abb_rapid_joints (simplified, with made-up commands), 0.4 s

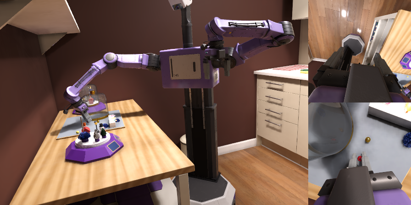R joints 115 58 17 60 -19 -94 -154, 419 -585 39, -36 11 -93, 30 96 0, 16. L joints 149 68 57 128 79 119 -120, 361 249 303, 0 0 -100, 71 -71 0, 94. Torso joints 760. Base. Camera 1391 497 459, -84 -49 -24, -48 87 -10
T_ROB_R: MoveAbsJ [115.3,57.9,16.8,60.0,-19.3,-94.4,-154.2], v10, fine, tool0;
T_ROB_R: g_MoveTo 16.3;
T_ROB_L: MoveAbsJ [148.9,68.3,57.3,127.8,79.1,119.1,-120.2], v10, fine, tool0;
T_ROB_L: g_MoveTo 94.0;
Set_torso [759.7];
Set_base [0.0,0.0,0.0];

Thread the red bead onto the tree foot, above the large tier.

T_ROB_R: MoveAbsJ [118.6,51.4,16.3,57.6,-4.0,-99.6,-128.7], v200, fine, tool0;
T_ROB_R: g_MoveTo 0.0;
